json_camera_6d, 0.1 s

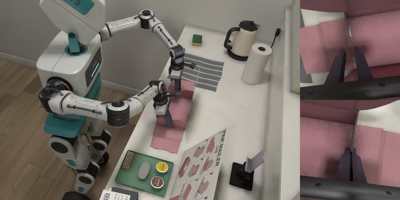R 106 127 1496, 30 72 62, -26 69 -68, 2. L 157 -54 1628, 8 71 70, -27 69 -67, 22. Base. Camera 1179, 4 -69 -72
{"right": {"position": [0.106, 0.127, 1.496], "rotation": [0.919, -0.042, -0.393, -0.257, 0.691, -0.676], "gripper": 0.002}, "left": {"position": [0.157, -0.054, 1.628], "rotation": [0.959, 0.134, -0.250, -0.272, 0.688, -0.673], "gripper": 0.022}, "base": [0.000, 0.000, 0.000]}

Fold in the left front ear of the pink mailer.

{"right": {"position": [0.106, 0.138, 1.507], "rotation": [0.922, -0.032, -0.386, -0.260, 0.688, -0.677], "gripper": 0.000}, "left": {"position": [0.136, -0.090, 1.608], "rotation": [0.959, 0.111, -0.262, -0.265, 0.687, -0.677], "gripper": 0.016}, "base": [0.000, 0.000, 0.000]}
